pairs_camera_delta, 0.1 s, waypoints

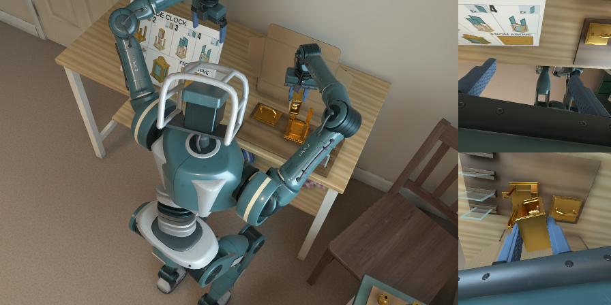R 240 -196 1573, -5 55 83, -99 -13 3, 36. L -72 -426 1563, -4 56 83, 79 53 -32, 110. Base. Camera 1401, 4 -56 -83

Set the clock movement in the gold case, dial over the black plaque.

R: position x=+22 y=+1 z=+4 rotation rx=-0.6 ry=+4.2 rz=+5.6 grip=-10 | L: position x=+0 y=+0 z=+0 | base forward=+0 left=+0 turn_left=+0.0
